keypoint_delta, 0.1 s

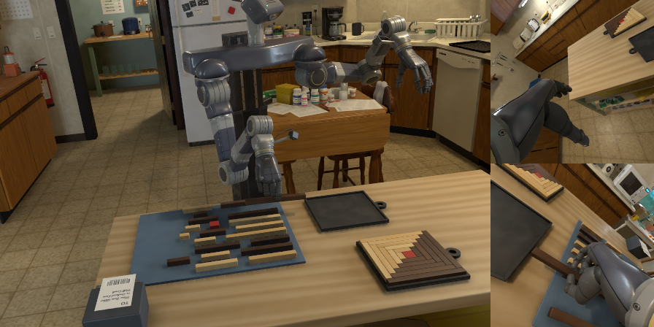R 47 642 1255, 4 100 1, 10 0 -99, 4, tips 18 33 106, 19 60 108, 6 44 66, -10 41 60, -22 40 54. L 567 412 1611, 0 100 0, -42 0 91, 96, tips 15 12 123, 21 -106 124, 4 -106 125, -13 -107 122, -28 -104 102. Base. Camera 696, -3 38 92, 100 8 0

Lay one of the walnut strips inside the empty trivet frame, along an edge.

R558496480501499494500499503t500502499i500497499m500500500r500500500l500500500 L500500500501500500501500500 B500500500
